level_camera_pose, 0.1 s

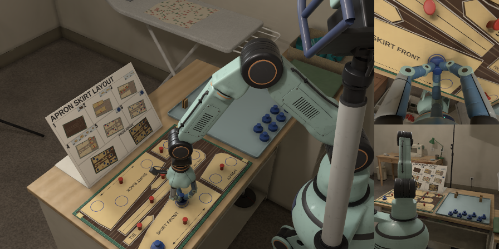R -18 1079 838, 1 100 0, 60 -1 80, 11, tips 0 -12 146, 12 7 146, -12 7 146. Base. Camera 1126, 0 67 74, 100 0 0
R496770460501600500560499580011t500500500i500500500m500500500 B500500500

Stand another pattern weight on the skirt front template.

R496771459501600500560499580000t500514492i480490487m520489487
